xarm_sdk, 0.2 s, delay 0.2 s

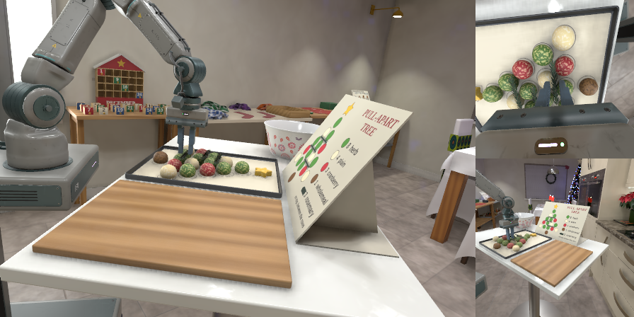R 461 -38 63, 0 -1 -100, -96 28 0, 18. Base. Camera 411 -912 303, 22 93 -28, 97 -20 10
arm.set_servo_cartesian([460.7, -38.1, 63.4, -179.7, -0.5, -106.2])
arm.set_gripper_position(138)
base.move(0.0, 0.0, 0.0)

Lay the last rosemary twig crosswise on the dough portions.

arm.set_servo_cartesian([460.9, -38.1, 59.6, -179.7, -0.4, -106.1])
arm.set_gripper_position(135)
